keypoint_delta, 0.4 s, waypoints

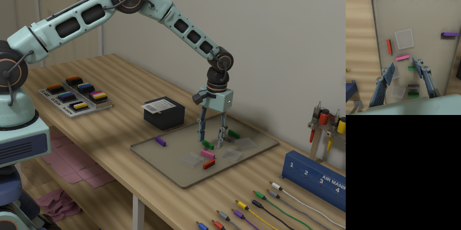R 166 701 1227, 0 100 0, -81 0 58, 60. Base. Camera 1533, 3 45 89, 100 -6 0

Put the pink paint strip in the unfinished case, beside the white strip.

R500535500502499499502501500
